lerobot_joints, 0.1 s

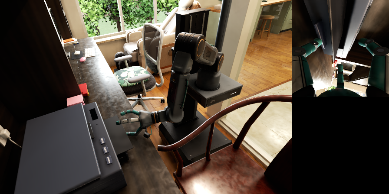R joints 61 53 111 -151 85 163, 193 -632 88, -36 -92 -15, -38 0 92, 104, tips 0 -60 146, 52 30 147, -51 30 147. Torso joints 397. Camera 766 -702 664, -75 27 -60, 39 92 -8
{"j1.pos": 61.0, "j2.pos": 53.1, "j3.pos": 111.0, "j4.pos": -151.4, "j5.pos": 84.9, "j6.pos": 163.3, "grip.pos": 73, "thumb_x.pos": 0.0, "thumb_y.pos": -60.2, "thumb_z.pos": 146.4, "index_x.pos": 51.6, "index_y.pos": 29.9, "index_z.pos": 146.7, "middle_x.pos": -51.5, "middle_y.pos": 29.9, "middle_z.pos": 146.7, "t1.pos": 396.7}

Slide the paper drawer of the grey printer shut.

{"j1.pos": 62.5, "j2.pos": 56.8, "j3.pos": 106.0, "j4.pos": -156.2, "j5.pos": 88.8, "j6.pos": 161.9, "grip.pos": 73, "thumb_x.pos": 0.0, "thumb_y.pos": -58.2, "thumb_z.pos": 146.4, "index_x.pos": 51.4, "index_y.pos": 29.8, "index_z.pos": 146.7, "middle_x.pos": -51.4, "middle_y.pos": 29.8, "middle_z.pos": 146.7, "t1.pos": 396.9}
